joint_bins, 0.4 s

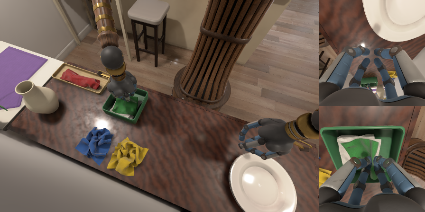R joints 52 94 -119 88 97 -62 -101, 707 -406 64, -3 0 -100, -69 72 2, 5, tips 0 -11 181, 13 3 182, 2 13 182, -11 -1 183. L joints 46 85 -103 92 93 -61 -93, 756 187 116, 10 -30 -95, 73 67 -14, 24, tips 0 22 179, 22 0 179, 0 -22 179, -22 0 179. Torso joints 354. Base. Camera 1036 -112 745, -44 -15 -88, -35 93 2

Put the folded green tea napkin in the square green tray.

124 123 126 121 130 122 125 0 128 128 128 128 128 128 128 128 128 128 128 128 128 128 128 128 128 128 128 32 128 128 128 128 128 128 128 128 128 128 128 128 128 128 128 128
